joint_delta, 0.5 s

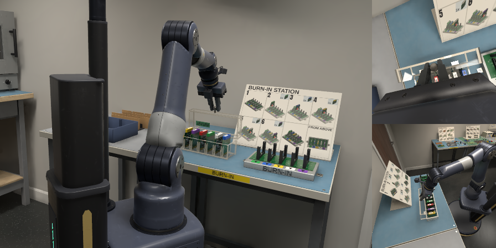R joints -40 26 72 -8 54 15, 508 345 180, 43 22 -88, 46 -89 0, 20. Torso joints 417. Base. Camera -360 -769 431, 53 82 -23, 84 -54 4

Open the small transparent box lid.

R508554434508528487498 B500500500
